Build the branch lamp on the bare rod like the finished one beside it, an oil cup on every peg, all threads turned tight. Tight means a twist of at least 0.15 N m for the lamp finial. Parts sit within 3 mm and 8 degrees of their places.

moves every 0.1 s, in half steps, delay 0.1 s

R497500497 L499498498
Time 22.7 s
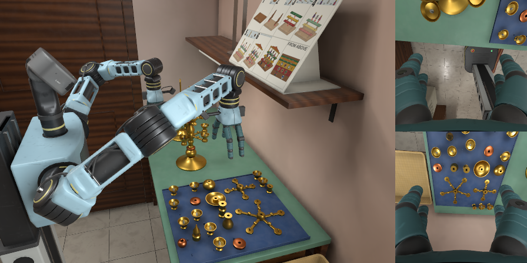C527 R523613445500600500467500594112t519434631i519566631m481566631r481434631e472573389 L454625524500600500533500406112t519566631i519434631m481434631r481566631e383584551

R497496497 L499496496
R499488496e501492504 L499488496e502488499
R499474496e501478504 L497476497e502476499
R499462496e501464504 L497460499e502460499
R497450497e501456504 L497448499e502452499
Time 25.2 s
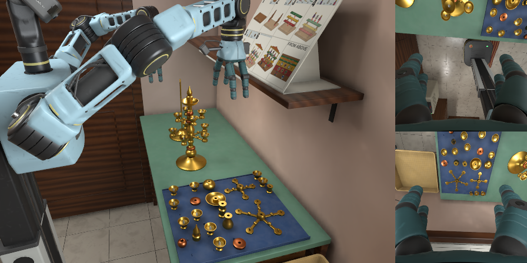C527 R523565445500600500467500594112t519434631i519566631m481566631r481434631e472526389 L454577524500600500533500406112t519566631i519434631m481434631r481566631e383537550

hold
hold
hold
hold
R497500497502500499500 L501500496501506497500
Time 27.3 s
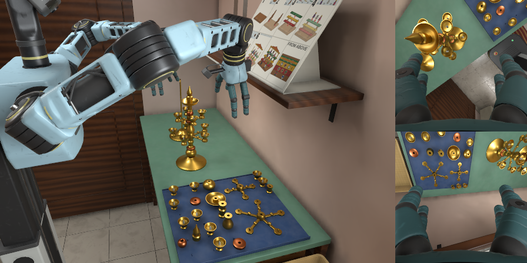C527 R525578451502595532466471590112t519434631i519566631m481566631r481434631e477529372 L467590525526596505455517412112t519566631i519434631m481434631r481566631e382542554

R501526508519500500500 L514516497509546488500
R500526506519500500500 L514516497509546488500
R500526506519500500500 L514516497510544488500
R502526506518500498500 L512516498508544487500
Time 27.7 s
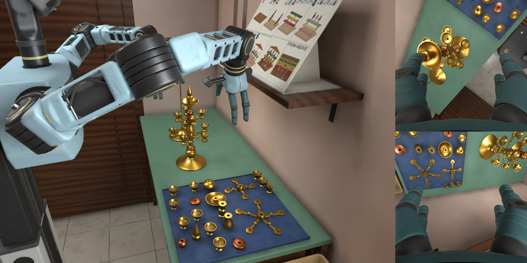C527 R526583453502591541466461586112t519434631i519566631m481566631r481434631e478532368 L470593525534594502435525428112t519566631i519434631m481434631r481566631e381545555

R503526508518500498500 L511514496508544487500e489514504
R503526508516500498500 L511512496508544487500e486508503
R501528508517500500500 L509512497510544486500e490508501
R502528506517500500500 L509510497510544486500e491514503
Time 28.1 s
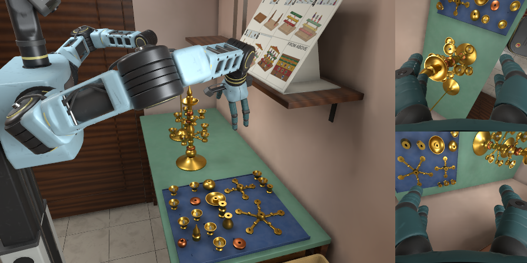C527 R526587454502586551466453581112t519434631i519566631m481566631r481434631e479536364 L472595525541591496421533449112t519566631i519434631m481434631r481566631e379548556

R503528508519500500500 L509510495509546488500
R503528508519500500500 L509510495509546488500
R501528508519500500500 L506508494509544488500
R501528508519500500500 L506508494508544487500
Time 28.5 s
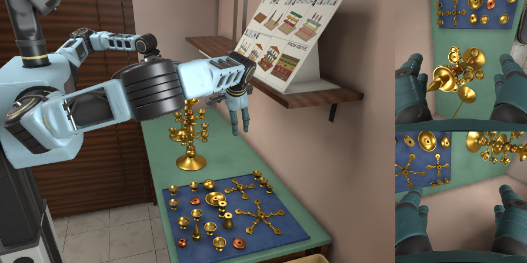C527 R527592456503580560466445576112t519434631i519566631m481566631r481434631e481541362 L474597524546588489413542473112t519566631i519434631m481434631r481566631e377550556

R500526506518500498500 L504506494508544487500
R500528506516500498500 L504504494510544486500
R502526506517502500500 L504504494510544486500
R501528508519500500500 L504504494510546486500
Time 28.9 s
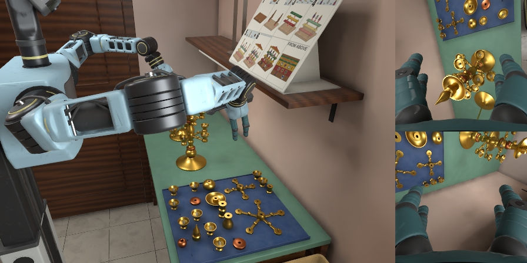C527 R528597458503573568466437570112t519434631i519566631m481566631r481434631e481546359 L476599523549585481413549499112t519566631i519434631m481434631r481566631e375553556

R503528508519500500500 L504504492509546488500
R503528508519500500500 L504502492509546488500
R503526508519500500500 L503500490509544488500
R501528508518500498500 L501498491508544487500
